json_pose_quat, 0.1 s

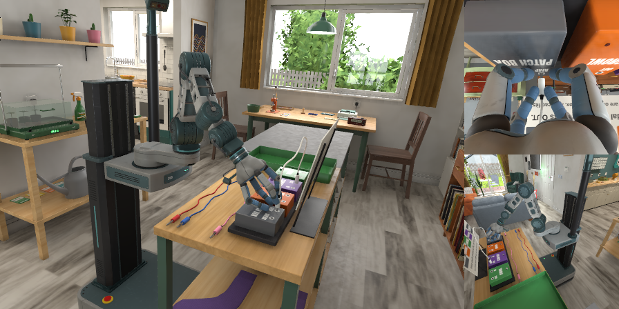R 650 -113 100, 71 2 -70, 48 71 51, 33, tips 0 -33 157, 33 0 158, 0 19 157, -19 0 157. Base. Camera 899 -949 517, -41 86 -31, 89 45 6
{"arm": {"position": [0.650, -0.113, 0.100], "rotation": [0.354, 0.346, 0.855, 0.156], "gripper": 0.033, "thumb": [0.000, -0.033, 0.157], "index": [0.033, 0.000, 0.158], "middle": [0.000, 0.019, 0.157], "ring": [-0.019, 0.000, 0.157]}, "base": [0.000, 0.000, 0.000]}

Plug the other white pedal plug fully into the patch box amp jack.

{"arm": {"position": [0.650, -0.112, 0.098], "rotation": [0.352, 0.346, 0.855, 0.156], "gripper": 0.018, "middle": [0.000, 0.006, 0.151], "ring": [-0.006, 0.000, 0.151]}}
